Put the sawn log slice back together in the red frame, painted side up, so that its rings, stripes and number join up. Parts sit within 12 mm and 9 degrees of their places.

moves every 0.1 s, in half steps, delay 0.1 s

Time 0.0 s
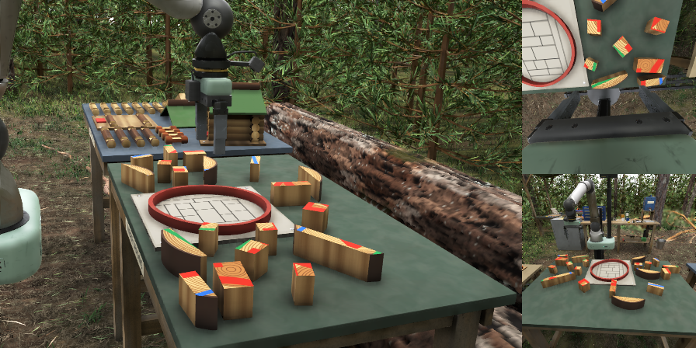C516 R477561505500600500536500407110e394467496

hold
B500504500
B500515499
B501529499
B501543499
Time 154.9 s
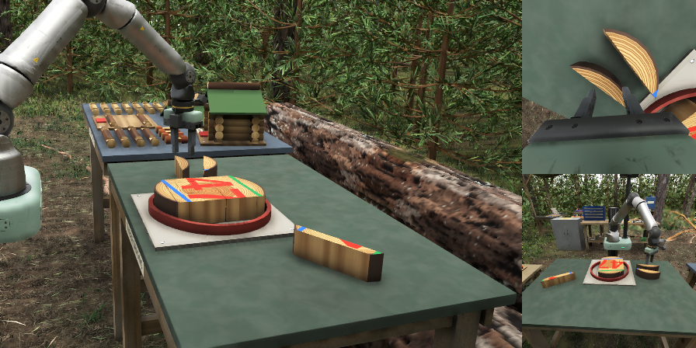C516 R445603652501600501580500440049e391494598

R500500500500566500500
R500500500500566500500
R500500500500568500500e481506519
R500500500500566500500
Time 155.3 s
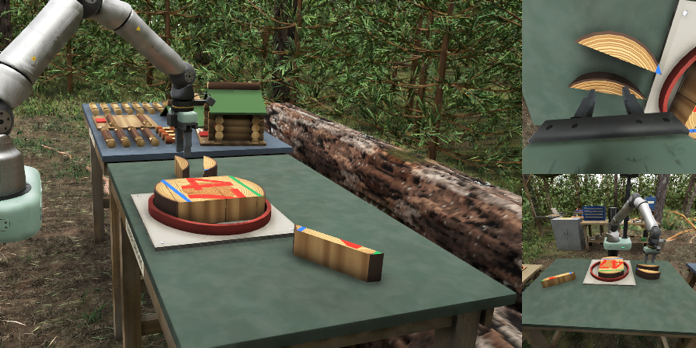C516 R446603652501600500540500408049e388495601

R500500500500566500500
R501500498500568500500
R500500500500568500500
R500502500502566501500
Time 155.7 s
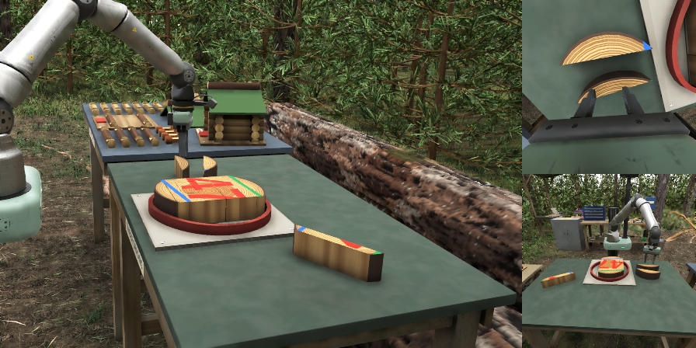C516 R445603652501600500489500401049e384496605

R500502500502566501500
R501500498500566500500e481512519
R500500500500566500500
R500500500500568500500
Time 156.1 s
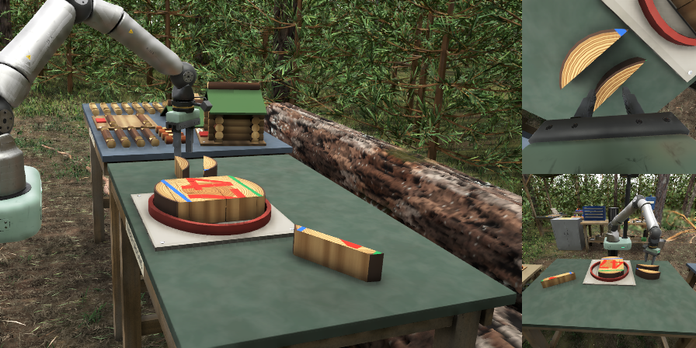C516 R446603652501600500443500418049e380499608

R501500498499568502500
R500500500500564500500
R500500500500562500500
R500500500500554500500
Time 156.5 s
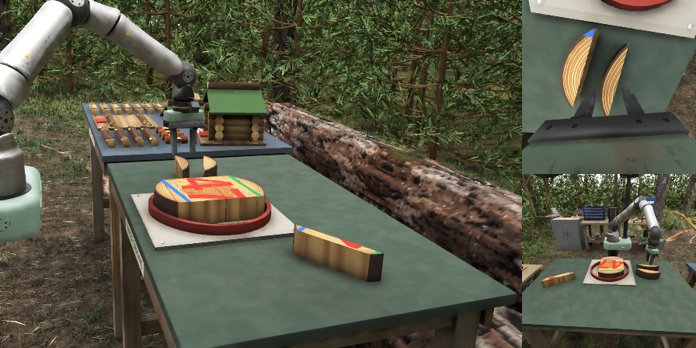C516 R446603651500600500410500456049e377501611

R500500500500538500500
R500500500500520500500
R500500500500508500500
hold
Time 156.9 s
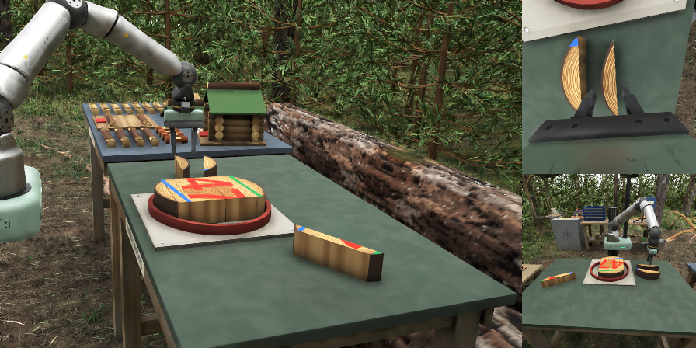C516 R446603651500600499404500474049e376502612

hold
hold
hold
R500514500
R499528502
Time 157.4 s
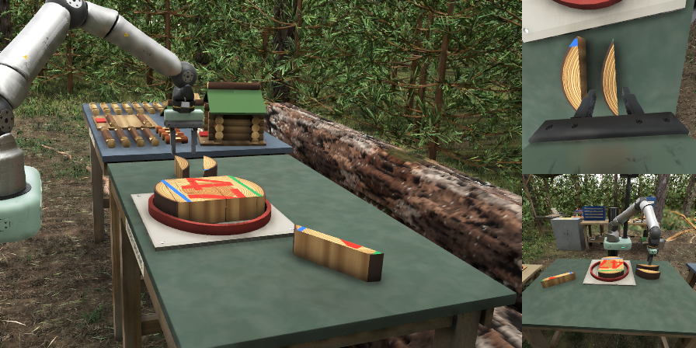C516 R446604651500600500404500474049e377502612

R499532502
R500526500
R501518498
R502510501
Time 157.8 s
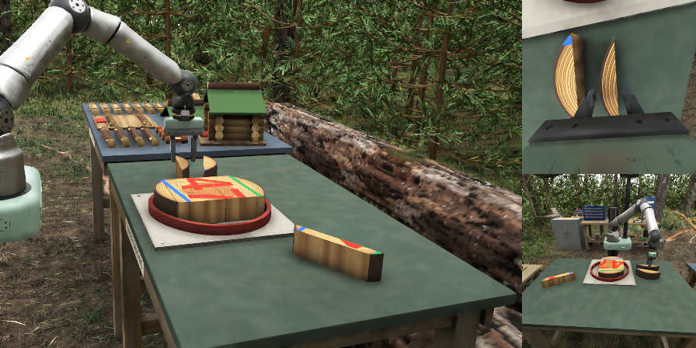C516 R446610652500600499404500474049e378505614

hold
hold
R500500500500500500476
hold
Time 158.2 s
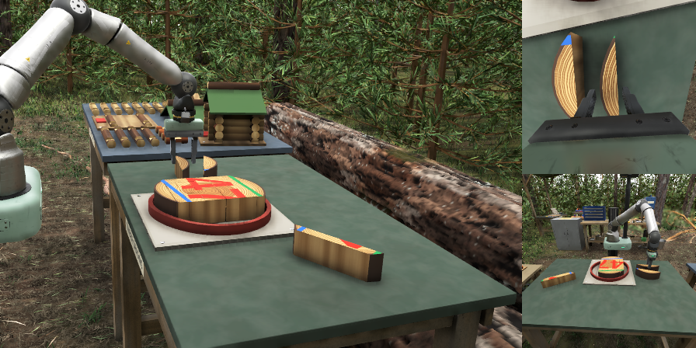C516 R446610652500600500404500474043e378505614

hold
hold
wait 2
R501476498500498500490
R501450496500496500500
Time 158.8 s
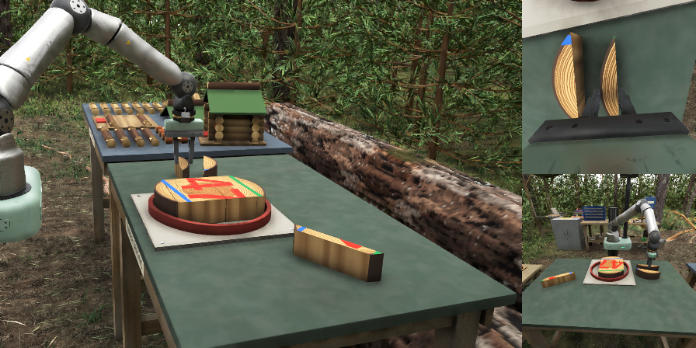C516 R446609652500600499404500473032e378504613

R504428482502482501500e488462473
R509422469500466500500e494452464
R513426456500452500500e503448455
R516440448500442500500
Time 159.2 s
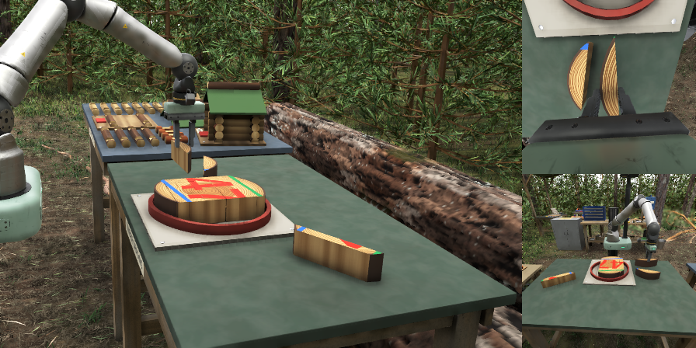C516 R448592646500600500413500451032e376494606

R515466444500438500500
R515484446500438500500
R517496445500438500500
R517498445499438502500
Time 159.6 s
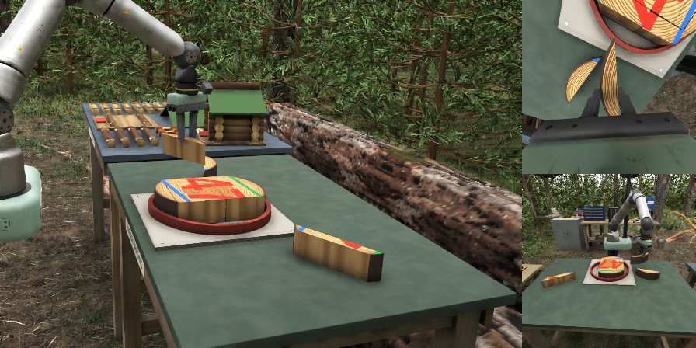C516 R451588633500600500445501417032e380487596

R515500446497438501500
R515500446498438499500
R515500444500436500500
R517500445500438500500
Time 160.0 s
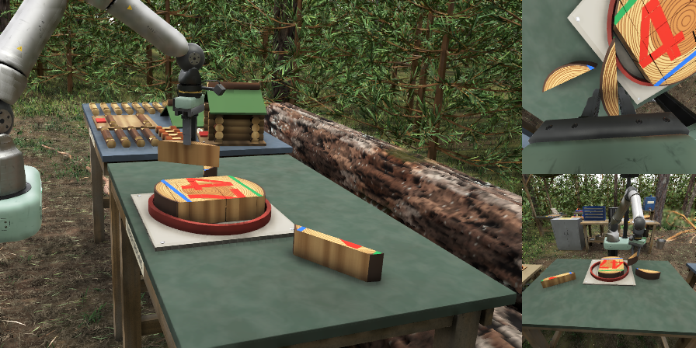C516 R454588621500600500489500401032e385483587

R517504446500440500500
R513506451500444500500
R511506463500458500500
R509506475500472500500
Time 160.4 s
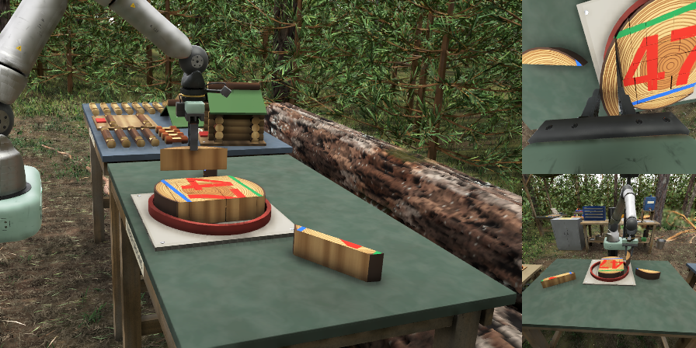C516 R458589611500600500529500404032e389480581

R504502489500486500500
R501500496
hold
hold
hold
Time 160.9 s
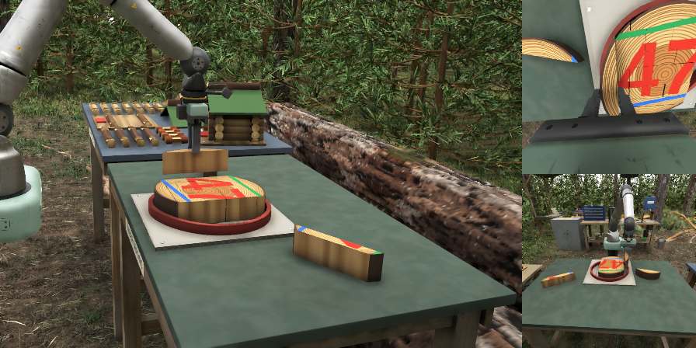C516 R458590609500600500535500406032e389480580

R498512499
R499528497
R502544494e510516518
R503550492
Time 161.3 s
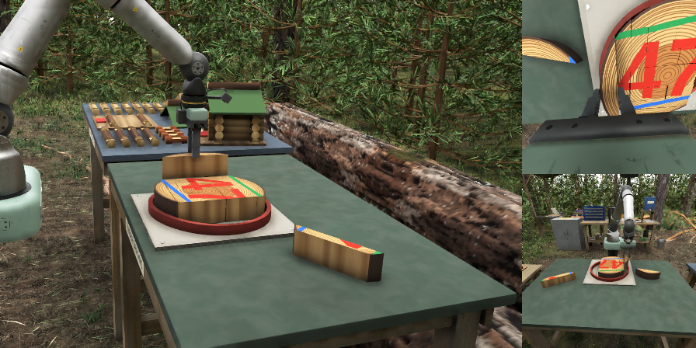C516 R458595609500600500535500406032e391482582

R502548494
R501540496
R500530500
R500520500
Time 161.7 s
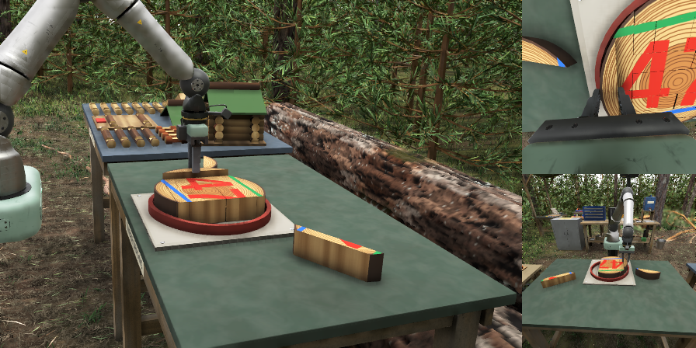C516 R458605608500600500535500406032e395486585

R501512498
R500506500
R500502500
hold
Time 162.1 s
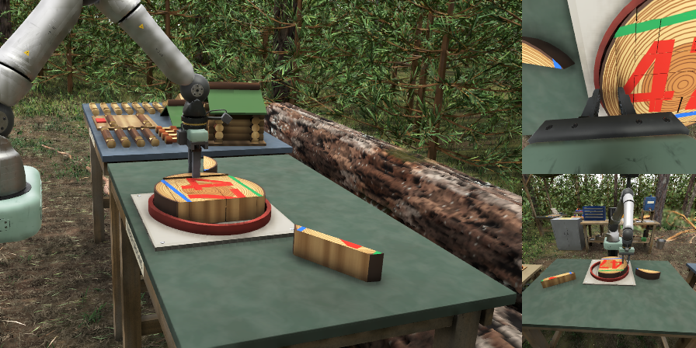C516 R459606608500600500535500406032e396487585

R500500500
hold
R500500500500500500510
hold
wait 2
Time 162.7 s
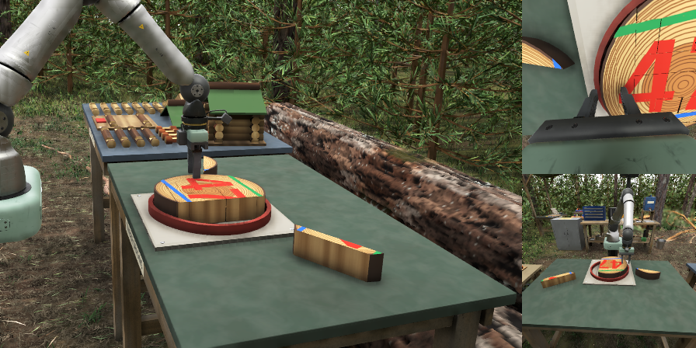C516 R459606608500600500535500406042e396487585

R500498500
R500482500
R503468497
R516472478501506498500
R533484459501514498500
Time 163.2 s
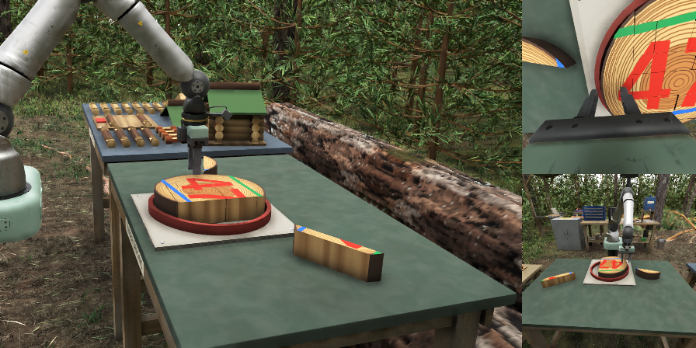C516 R459602607500600500534500406042e394484583

R553494440501520498500
R564498427499522496500
R569500418499524496500
R569500418501526496500
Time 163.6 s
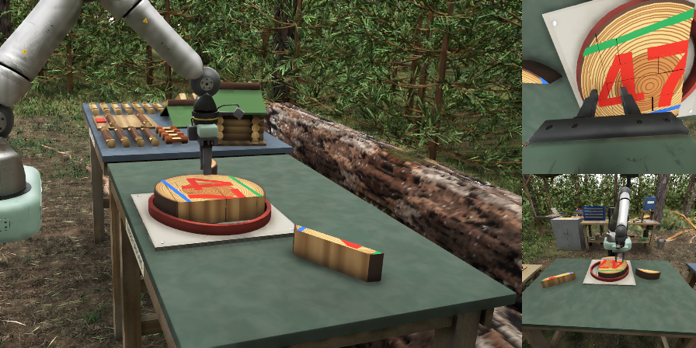C516 R471601593503600500520500402042e401486579

R571500419501526496500
R571500419499526496500
R569500418500524494500
R569500418500524494500e542526483
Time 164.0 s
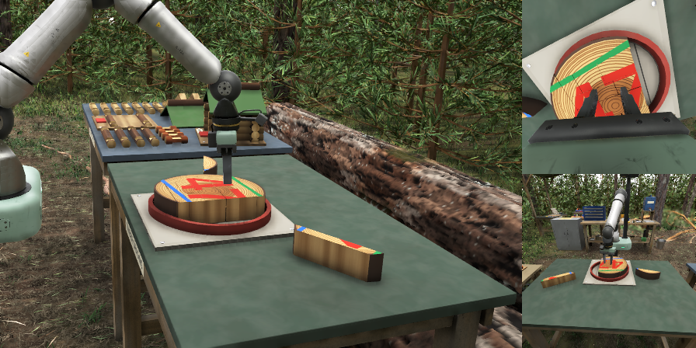C516 R486601575506600500500500400042e410490573

R569500418499526496500
R570500421499526496500
R571500419499524496500
R569500418499524496500
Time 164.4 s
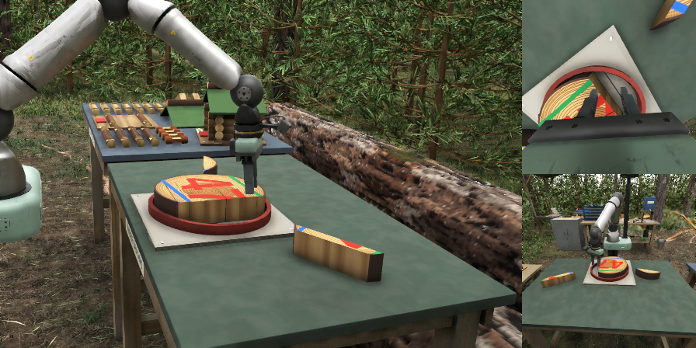C516 R502601557509600498481500402042e421497568

R568502420498526495500
R568500420498526495500
R568500420499524496500
R569500418499524496500
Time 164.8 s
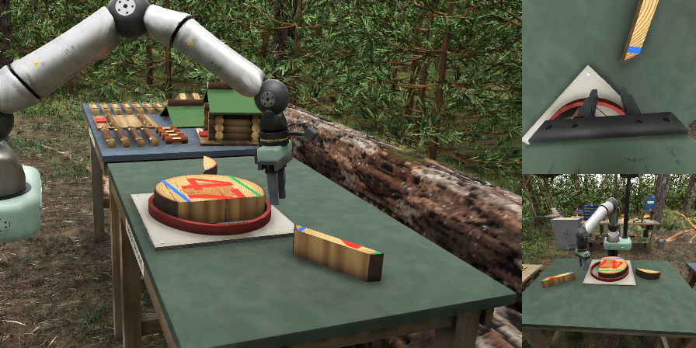C516 R517601540511599495462500407042e431507561

R571500419498526495500
R570502421498526495500
R568506422498524495500
R562508426497522497500
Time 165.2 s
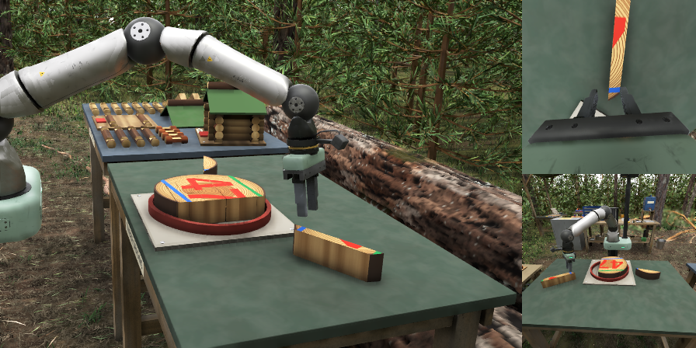C516 R532601522513599492445500416042e442523549

R546508446499516497500
R531506466499510497500
R515500486499506497500
R506500496
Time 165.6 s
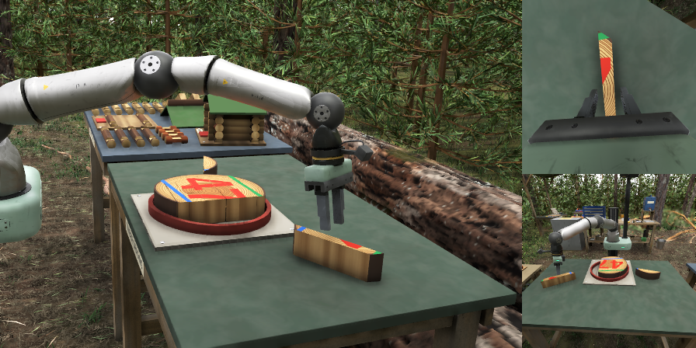C516 R541603511513599489436499423042e446535540

hold
hold
hold
R502514501
